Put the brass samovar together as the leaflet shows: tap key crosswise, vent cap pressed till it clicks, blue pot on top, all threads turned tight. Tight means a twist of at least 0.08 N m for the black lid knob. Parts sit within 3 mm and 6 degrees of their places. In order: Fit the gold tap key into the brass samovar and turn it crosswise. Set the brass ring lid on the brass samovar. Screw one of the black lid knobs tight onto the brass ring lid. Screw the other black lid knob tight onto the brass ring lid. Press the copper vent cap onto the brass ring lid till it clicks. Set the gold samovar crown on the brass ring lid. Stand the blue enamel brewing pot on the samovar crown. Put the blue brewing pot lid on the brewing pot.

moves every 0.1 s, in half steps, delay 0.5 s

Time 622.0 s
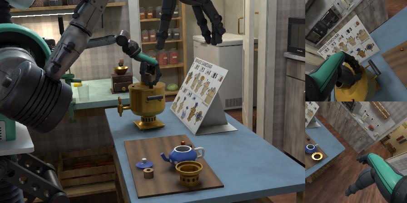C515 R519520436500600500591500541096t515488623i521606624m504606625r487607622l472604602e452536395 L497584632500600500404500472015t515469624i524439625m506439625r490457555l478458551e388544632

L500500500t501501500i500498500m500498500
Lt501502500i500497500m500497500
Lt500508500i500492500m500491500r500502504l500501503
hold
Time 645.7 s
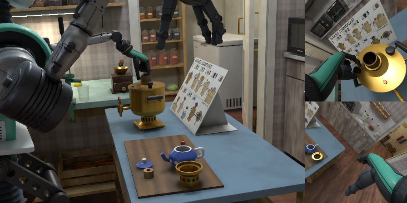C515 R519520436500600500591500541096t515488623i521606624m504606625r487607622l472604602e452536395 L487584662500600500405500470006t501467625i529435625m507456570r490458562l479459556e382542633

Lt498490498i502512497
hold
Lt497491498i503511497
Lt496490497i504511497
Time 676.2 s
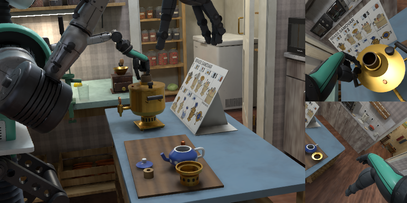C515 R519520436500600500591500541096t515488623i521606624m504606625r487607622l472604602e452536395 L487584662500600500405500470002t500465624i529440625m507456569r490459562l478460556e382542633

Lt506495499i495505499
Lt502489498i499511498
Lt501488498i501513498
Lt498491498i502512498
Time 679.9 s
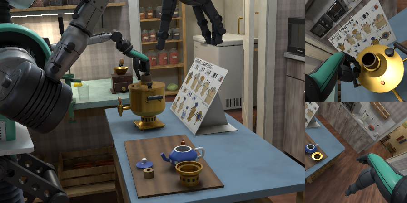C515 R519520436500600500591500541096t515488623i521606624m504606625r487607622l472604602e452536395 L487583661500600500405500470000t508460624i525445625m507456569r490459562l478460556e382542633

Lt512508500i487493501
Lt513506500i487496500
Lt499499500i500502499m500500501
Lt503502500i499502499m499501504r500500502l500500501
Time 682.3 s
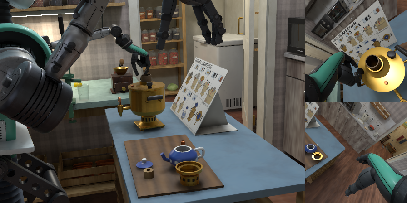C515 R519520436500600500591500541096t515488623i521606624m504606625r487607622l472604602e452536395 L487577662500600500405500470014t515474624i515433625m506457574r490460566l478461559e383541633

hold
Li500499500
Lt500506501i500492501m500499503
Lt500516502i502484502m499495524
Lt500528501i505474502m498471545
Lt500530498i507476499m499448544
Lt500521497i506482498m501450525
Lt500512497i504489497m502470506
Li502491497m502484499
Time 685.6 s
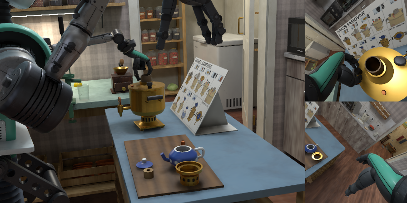C515 R519520436500600500591500541096t515488623i521606624m504606625r487607622l472604602e452536395 L488583663500600499414500448028t515475624i524433625m506432625r491460566l479461559e383543633

Lt501489497i499504499m500505498r500500498l500500499
Lt502480493i498508497m499509496r500500497l500500497
Lt502476491i498510496m499511495
Lt502478492r500500497l501500497
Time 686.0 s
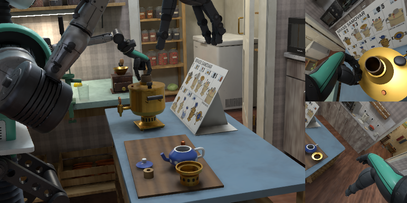C515 R519520436500600500591500541096t515488623i521606624m504606625r487607622l472604602e452536395 L488583663500600499414500448019t515471625i524437626m506437626r490460566l479461559e383542633

Lt502478492i499511496m500511495r500500497
Ll501499498
Lr500500497l500500498
hold
Lr500500497l500500498
L498500499500496500500
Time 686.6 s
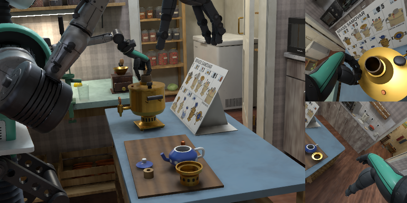C515 R519520436500600500591500541096t515488623i521606624m504606625r487607622l472604602e452536395 L488584663500600499414500449016t515469624i523438625m506438625r490460562l479461556e383543633

L496500500500492500500
L494498499500490500500r499499498l500499499
L494498499500490500500
L496500500500492500500
Lr500498499l500499499
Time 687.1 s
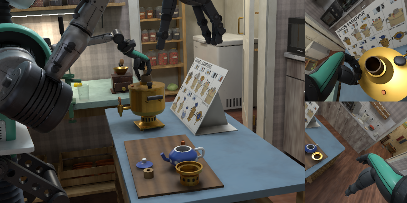C515 R519520436500600500591500541096t515488623i521606624m504606625r487607622l472604602e452536395 L488583663500600499414500448015t515469624i524438625m506438625r491460559l479460553e383543633

L498498499
hold
hold
L500502500
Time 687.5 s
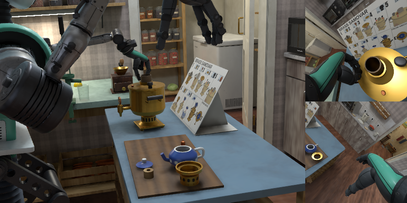C515 R519520436500600500591500541096t515488623i521606624m504606625r487607622l472604602e452536395 L487584662500600499418500442015t515468624i524438625m506438625r490459557l479459552e382542633

L500506500500502500500
L500506500500508500500
L499506502500516500500
L499506502500520500500
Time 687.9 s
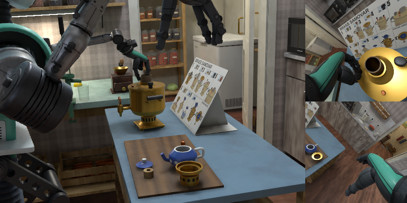C515 R519520436500600500591500541096t515488623i521606624m504606625r487607622l472604602e452536395 L487584662500600499419500442015t515468624i524438625m506438625r490457556l478458551e382542633

L500506500500522500500
L500506500499522502500
L500506500499522502500
L501506498500520500500
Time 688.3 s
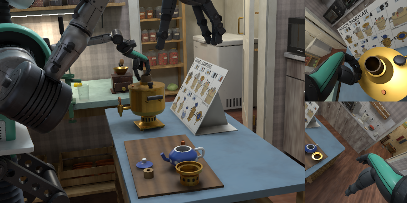C515 R519520436500600500591500541096t515488623i521606624m504606625r487607622l472604602e452536395 L487584662500600500415500447015t516468624i524438625m506438625r490457556l478458551e382543633

L499506497500520500500
L499506497500522500500
L501506498500522500500e500496500
L501506498499516502500t497479492i497512496m500510496
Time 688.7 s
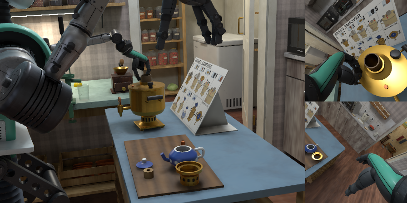C515 R519520436500600500591500541096t515488623i521606624m504606625r487607622l472604602e452536395 L486584663500600500408500460015t518468624i524438625m506438625r490457556l478458551e382543633

L501506498499510502500
L501506498500508500500
L498506499500508500500
L498506499500508500500
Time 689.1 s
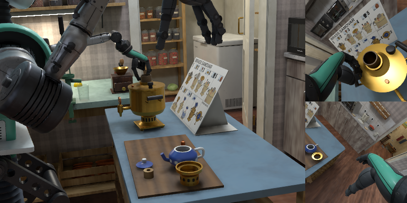C515 R519520436500600500591500541096t515488623i521606624m504606625r487607622l472604602e452536395 L486584663500600500404501474015t518468624i524438625m506439625r490457556l478458551e382543633

L501506498499508502500t495479492
L501506498499508502500
L501506498500508500500
L499506497500508500500
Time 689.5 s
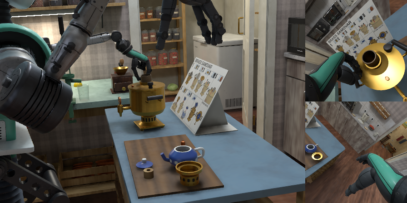C515 R519520436500600500591500541096t515488623i521606624m504606625r487607622l472604602e452536395 L486584663500600500402500480015t519468624i523437625m506439625r490457556l478458551e382542633

L498506499499508502500
L500500500500500500500t494479492i499512496
hold
hold
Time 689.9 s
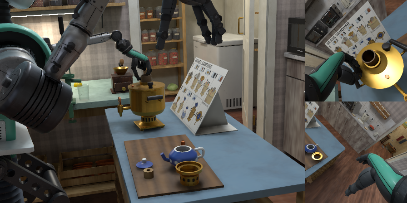C515 R519520436500600500591500541096t515488623i521606624m504606625r487607622l472604602e452536395 L487584663500600500401500484015t518468624i523437625m506439625r490457556l478458551e383543633

hold
hold
L500500500500490500500t493479492
L500500500500482500500
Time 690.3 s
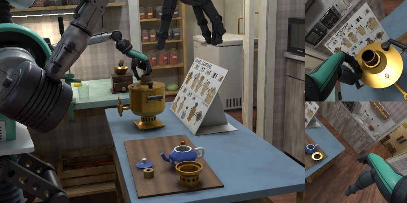C515 R519520436500600500591500541096t515488623i521606624m504606625r487607622l472604602e452536395 L487584663500600500401500485015t518468624i524438625m506438625r490457556l478458551e383543633

L500498500500480500500
L499498502500482500500t496484495i499509497m500508497
Lt499495499i499503499m500503499
Lt501500500i500499500m500500499
L497500501500500500500t501501500i500498500m500499500
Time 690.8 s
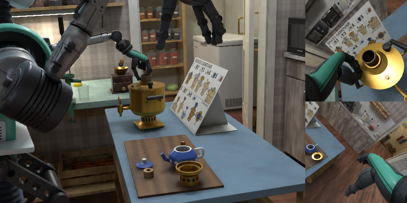C515 R519520436500600500591500541096t515488623i521606624m504606625r487607622l472604602e452536395 L487584663500600500402501478015t516468624i524438625m506438625r490457556l478458551e382542633

Lt501501500i500498500m500499500
L500500500t500502500i500498500m500498500
Lt500506500i499495500m500495500r500501501l500501501
Lt499508500i499491500m500491500r500503503
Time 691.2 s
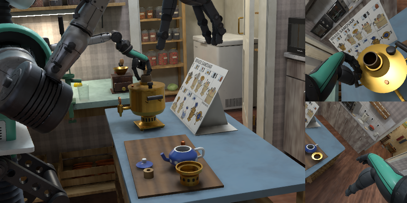C515 R519520436500600500591500541096t515488623i521606624m504606625r487607622l472604602e452536395 L487583663500600500404500470017t516470624i524437625m506437625r490457556l478458551e382542633

Li499494500m500494500r500502506l500502505
hold
Lr500500503
Lr500500502l501500502
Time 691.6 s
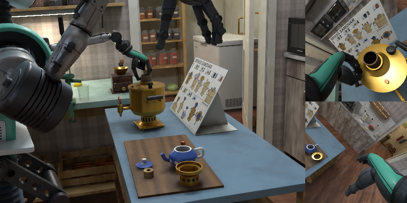C515 R519520436500600500591500541096t515488623i521606624m504606625r487607622l472604602e452536395 L487584663500600500405500470024t516472624i524434625m506434625r490458556l478459551e382542633

Lr500500502
Lr500500502l501500502
Lr500500502
Lr500500502l500500502
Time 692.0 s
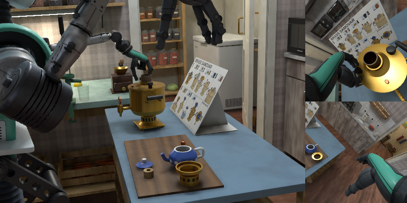C515 R519520436500600500591500541096t515488623i521606624m504606625r487607622l472604602e452536395 L487583663500600500404500470036t516478624i523427625m506428625r490460563l478461556e382542633

L501500498r500500502l500500502
L504500497500502500500t499497500i500502500m500503500
Lt499495500i500504500m500505500
Li500504500m500505500
Lt500496500i500504500m500505500
Lt500496500i500504500m500505500
Lt500496500i500504500m500505500
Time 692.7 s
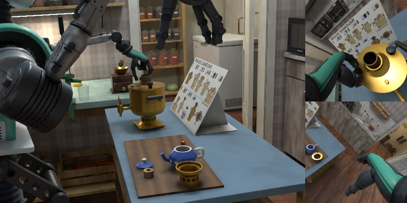C515 R519520436500600500591500541096t515488623i521606624m504606625r487607622l472604602e452536395 L487584662500600500404500471035t515478624i523428625m506428625r490460566l479461559e382542633

Lt500496500i500504500m500505500
Lt500501500i500505500m500501500
Li500505500
Li500505500m500500499
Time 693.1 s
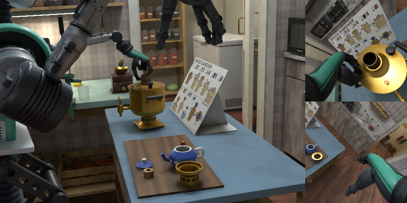C515 R519520436500600500591500541096t515488623i521606624m504606625r487607622l472604602e452536395 L487584662500600500404500471023t515472624i523433625m506435625r490460566l479461560e382542633

Lt501494499i500502499m500504499
Lt501486497i499505498m499507498r500500497l500500498
Lt502482495i499507497m499509497l501500497
Lr500500497
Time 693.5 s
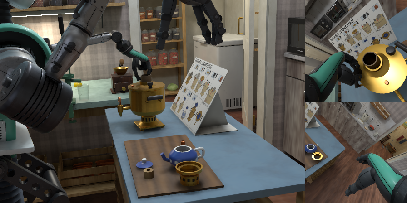C515 R519520436500600500591500541096t515488623i521606624m504606625r487607622l472604602e452536395 L487583662501600500404501471020t515472625i523438626m506437626r490460566l479461560e382542633

Lt501484495m500509496r500500497l501499497
Lr500500497
Lr500500497l500500498
Lr500500497l500500498
hold
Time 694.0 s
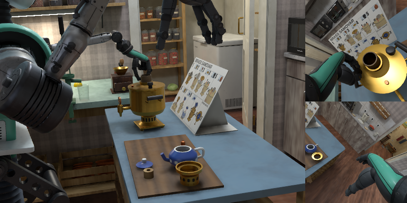C515 R519520436500600500591500541096t515488623i521606624m504606625r487607622l472604602e452536395 L487584662500600500404500471016t515470624i524439625m506438625r490460564l479461557e382542633

Lr500499497l500499498
hold
hold
Lr499499499l500499499
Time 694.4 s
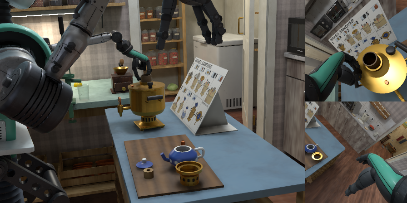C515 R519520436500600500591500541096t515488623i521606624m504606625r487607622l472604602e452536395 L487584662500600500404500471016t515470624i524440625m506438625r490460560l479460555e382542633

L498498499500498500500
hold
L497500501500498500500r500498499l500500499
L497500501500498500500
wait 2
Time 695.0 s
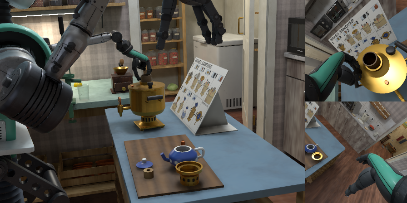C515 R519520436500600500591500541096t515488623i521606624m504606625r487607622l472604602e452536395 L487584662500600500404500471016t515470624i524440625m506438625r490459557l478458552e382542633

hold
hold
Lt500492498i499504499m500505498
L500498500t500501500i500501500m500501500
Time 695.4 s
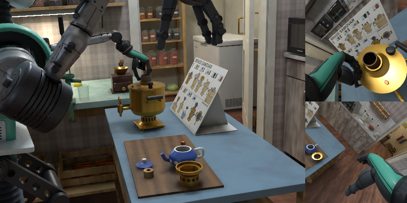C515 R519520436500600500591500541096t515488623i521606624m504606625r487607622l472604602e452536395 L487584662500600500405500470017t515471624i524439625m506437626r490457556l478458551e382542633

Li500499500m500499500
Lt500501500i500498500m500498500
Lt500501500i500498500m500498500
Lt500502500i500497500m500497500
Lt500508500i500491500m500492500r500502504l500501503
Lt500506500r500501503
Lr500502507l501502506
Ll501501503
Lr500500504l500500503
Lr500500502l500500502
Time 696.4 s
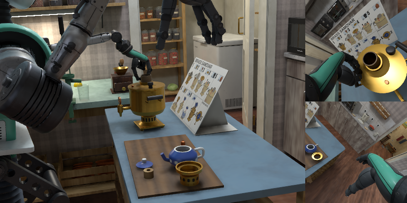C515 R519520436500600500591500541096t515488623i521606624m504606625r487607622l472604602e452536395 L487583662500600500405500470030t515476624i524432625m506431626r490458558l478459552e382542633

Lr500500502
Ll501500502
hold
Lr500501501l500500501
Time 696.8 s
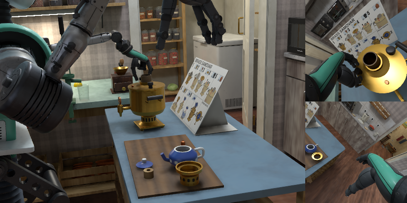C515 R519520436500600500591500541096t515488623i521606624m504606625r487607622l472604602e452536395 L487583662500600500405500470036t515478624i524428625m506428626r490459564l478460557e382542633

hold
L498490499
L498472499
L500460500
L500460500
L500472500
L500486500
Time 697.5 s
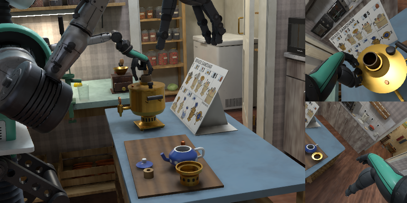C515 R519520436500600500591500541096t515488623i521606624m504606625r487607622l472604602e452536395 L487583662500600500405500470036t515479624i524428625m506428626r490460566l478461559e382542633

hold
hold
hold
hold
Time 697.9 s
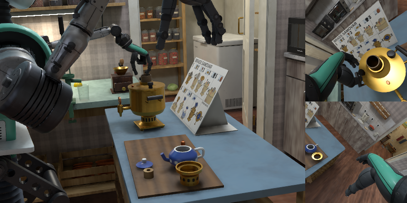C515 R519520436500600500591500541096t515488623i521606624m504606625r487607622l472604602e452536395 L487575662500600500405501470036t515479624i524428625m506428626r490460566l478461559e382540633

Lt500501500i499498500m500501499
Lt500508501i498490502m499509495
Lt500520502i496480502m499525477
Lt501525500i494474499m499525462
Lt500525497i494477496m503515462
Li495487497m502505474
Lm500501488
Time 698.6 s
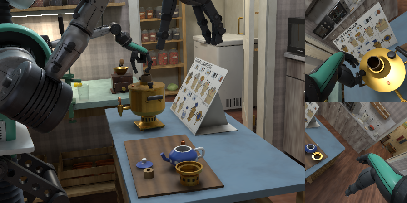C515 R519520436500600500591500541096t515488623i521606624m504606625r487607622l472604602e452536395 L487575662500600500405500470038t515480625i523425626m506430624r490460566l478461559e382540633

Lm500501494
hold
Li500498499
hold
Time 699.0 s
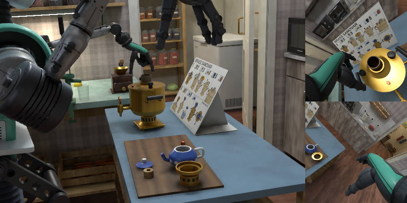C515 R519520436500600500591500541096t515488623i521606624m504606625r487607622l472604602e452536395 L487575662500600500405500470069t515510624i516395624m506456580r490460566l478461559e382540633

hold
hold
hold
L506492485t500495501i500501500
L515482467t500489501i500506500
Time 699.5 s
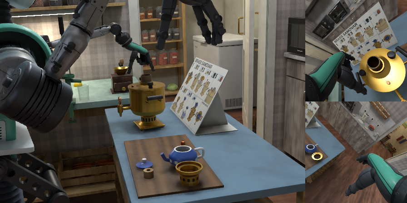C515 R519520436500600500591500541096t515488623i521606624m504606625r487607622l472604602e452536395 L487575662500600500405500470070t515512623i515397625m506457574r490460566l478461559e382540633

L525472448t500484501i500510500
L533470434500502500500t500486500i500508499
L538484418t500488500i500510499e527494496
L542504411t500487500i500512500e531498493
L543520405500502500500t500486500i500513500
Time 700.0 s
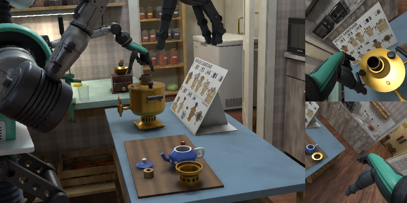C515 R519520436500600500591500541096t515488623i521606624m504606625r487607622l472604602e452536395 L488574660500600500405500470066t515509624i515401626m506457574r490460566l478461559e383540633

L542530407t500488500i500513500
L540544410t500491500i500511500
L540550415500502500500t500498500i500505500m500500499l501500500
L538558418t500502500i499501500m499500500
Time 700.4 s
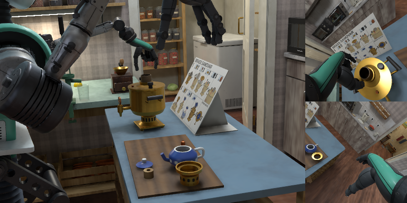C515 R519520436500600500591500541096t515488623i521606624m504606625r487607622l472604602e453536395 L495570645500600500404500470042t515492624i515413625m506457574r490460566l478461559e389539632

L537560420t500498500i499502500m500500501
L536564422t501492499i501508499m500500499r500499499e542522477
L536562422498502499500t500498500i500502500m500499500r500499500e543520475
L535562421t500496499i500504499m500499500
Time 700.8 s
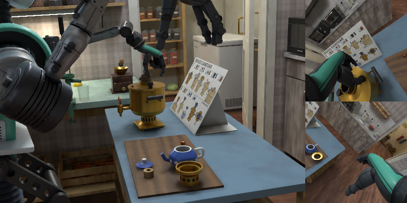C515 R519520436500600500591500541096t515488623i521606624m504606625r487607622l472604602e452536395 L504577626500600500404500471020t515478624i515429625m506457574r490460566l478461559e397543629

L535564421500502500500t499502500i499497500m500500501
L536564422t500501500
L534562423
L530554430
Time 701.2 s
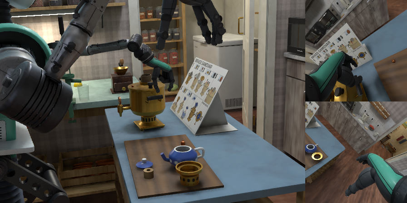C515 R519520436500600500591500541096t515488623i521606624m504606625r487607622l472604602e453536395 L512591609500600500404500472014t515474624i516433625m506457574r490460566l479461559e406548624

L526546441500502500500
L520534458
L513522471
L506510485
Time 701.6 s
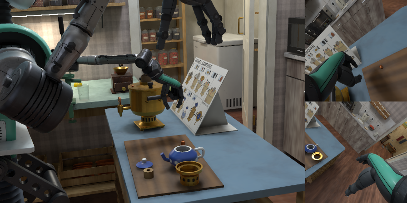C515 R519520436500600500591500541096t515488623i521606624m504606625r487607622l472604602e453536395 L519604592500600500404500474016t515475624i515431625m506456574r490459566l479461559e416555616

hold
hold
hold
L500500500
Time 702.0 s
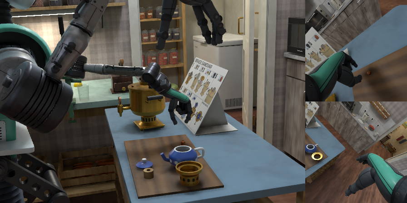C515 R519520436500600500591500541096t515488623i521606624m504606625r487607622l472604602e453536395 L525613581499600500403499475016t515475624i515431625m506456574r490459566l479461559e422559608

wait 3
L498512499
L498528499e499504497
L498542499
L498546499501500498500
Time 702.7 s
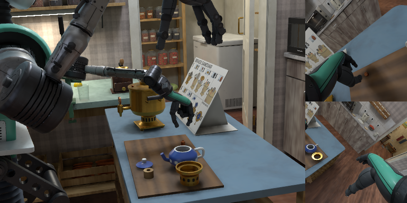C515 R519520436500600500591500541096t515488623i521606624m504606625r487607622l472604602e453536395 L525614580500600500403500475016t515475624i515431625m506456574r490459566l479461559e422559608

L498548499
L498544499
L500534500
L498526499
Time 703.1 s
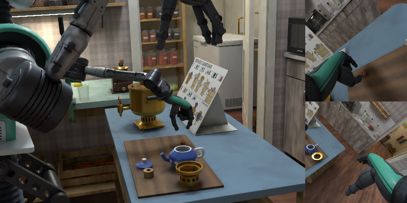C515 R519520436500600500591500541096t515488623i521606624m504606625r487607622l472604602e452536395 L525619580500600500403500475016t515475624i515431625m506456574r490459566l479461559e422560607

hold
L499504502
hold
hold
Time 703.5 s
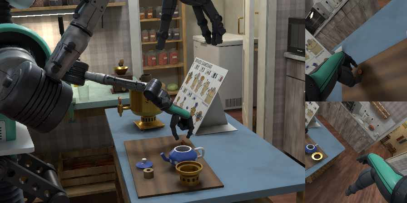C515 R519520436500600500591500541096t515488623i521606624m504606625r487607622l472604602e452536395 L525629579500600500403500475016t515475624i515431625m506456574r490459566l479461559e422564605

hold
L500500500
L500502500
L500504500
L500504500
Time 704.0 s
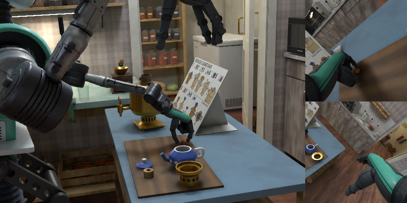C515 R519520436500600500591500541096t515488623i521606624m504606625r487607622l472604602e452536395 L525630579500600500403500475016t515475624i515431625m506456574r490459566l479461559e422565605

L500504500
L498504499
L498504499
L500504500
L500504500
L500504500
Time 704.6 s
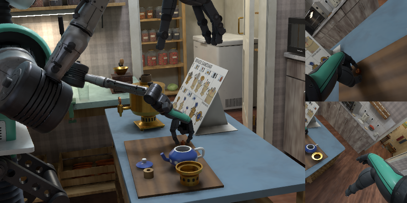C515 R519520436500600500591500541096t515488623i521606624m504606625r487607622l472604602e452536395 L525631579500600500403501475016t515475624i515431625m506456574r490459566l479461559e422565604

hold
L500500500t500498500i500502500
Lt500493499i501506499m500500497r500500498l500500498
Lt500492499i501507499r500500497
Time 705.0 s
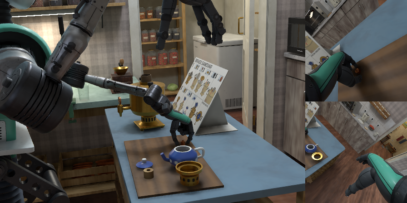C515 R519520436500600500591500541096t515488623i521606624m504606625r487607622l472604602e452536395 L525632579500600500403501475016t515475624i515431625m506456574r490459566l479461559e422566604

Lt501493499i501507499m500500497l500500497
L498498499m500500497r500500497
Lt500496499i500504499m500500497r500500497l501499498
Lt499504501i499496501m500500497r500500497l501499498
L503500504r500499498l500499499
